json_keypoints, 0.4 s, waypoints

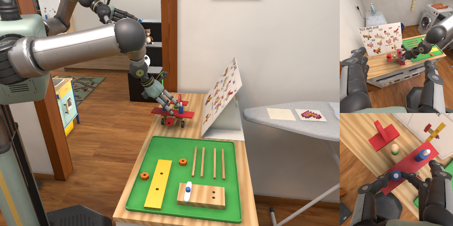R 594 -11 117, 50 17 -85, 37 -93 3, 16, tips 0 -18 144, 23 78 145, 0 16 146, -23 77 145. L 469 185 446, 63 -61 -48, -72 -70 -6, 126, tips 0 76 145, 23 -74 147, 0 -74 147, -23 -74 147. Base. Camera 289 -1081 659, 26 84 -47, 95 -30 -1
{"right": {"points": [534.3, -31.7, 219.0, 587.5, 5.4, 116.4, 600.8, -27.8, 117.6], "thumb": [0.0, -17.9, 144.3], "index": [23.0, 77.8, 145.4], "middle": [0.0, 15.7, 145.6], "ring": [-23.0, 77.5, 144.9]}, "left": {"points": [392.9, 258.4, 503.8, 416.2, 134.3, 442.2, 520.9, 235.8, 450.5], "thumb": [0.0, 75.8, 144.9], "index": [23.0, -74.1, 146.5], "middle": [0.0, -74.1, 146.5], "ring": [-23.0, -74.1, 146.5]}, "base": [0.0, 0.0, 0.000]}

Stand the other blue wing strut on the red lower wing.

{"right": {"points": [534.4, -32.0, 212.0, 590.6, -2.0, 109.7, 598.3, -21.1, 110.4], "thumb": [0.0, -14.9, 143.3], "index": [23.0, 78.1, 145.2], "middle": [0.0, 10.7, 143.6], "ring": [-23.0, 77.1, 145.1]}, "left": {"points": [392.5, 258.1, 503.9, 415.9, 134.1, 442.2, 520.6, 235.6, 450.7]}, "base": [0.0, 0.1, 0.000]}
